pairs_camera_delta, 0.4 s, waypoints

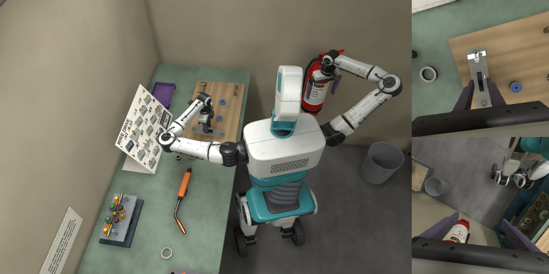R 619 -233 1800, 7 57 82, -98 19 -4, 128. L 9 -49 1932, 7 57 82, 28 -80 53, 37. Base. Camera 1600, -7 -57 -82

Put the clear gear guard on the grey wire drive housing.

R: position x=+0 y=+0 z=+0 | L: position x=+1 y=+7 z=+9 rotation rx=-0.1 ry=+0.0 rz=-0.1 | base forward=+0 left=+0 turn_left=+0.0
